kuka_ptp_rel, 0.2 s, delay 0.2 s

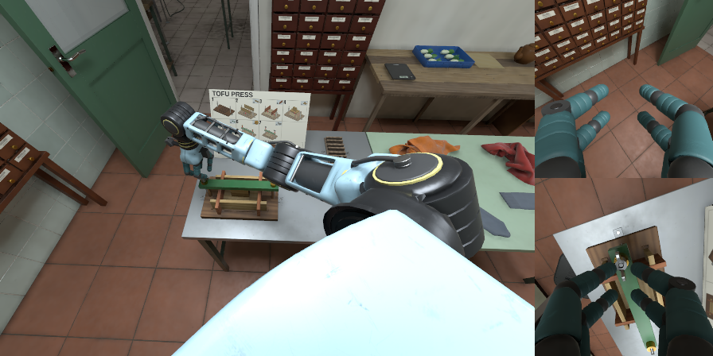R joints 47 11 -34 62 31 -99 85, 573 -164 188, 0 0 -100, 48 -88 0, 15, tips 19 -16 131, 19 15 131, -19 16 131, -19 -15 131. L joints -10 44 32 127 44 -76 103, 492 453 397, 78 11 -62, 14 -99 1, 34, tips 19 25 131, 19 -25 131, -19 -25 131, -19 25 131. Torso joints 868. Base. Head -42 55. Camera 110 -44 757, 42 -39 -82, -67 -74 1

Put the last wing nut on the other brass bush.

R: PTP_REL {A1 0.92, A2 -0.90, A3 -0.37, A4 -2.01, A5 -0.28, A6 0.53, A7 -0.17}
R: GRIP(15.1)
L: PTP_REL {A1 0.48, A2 0.29, A3 -0.52, A4 -1.43, A5 0.21, A6 0.64, A7 -0.46}
L: GRIP(33.6)
SET_base({forward -36.6, left -16.3, turn_left -5.28})
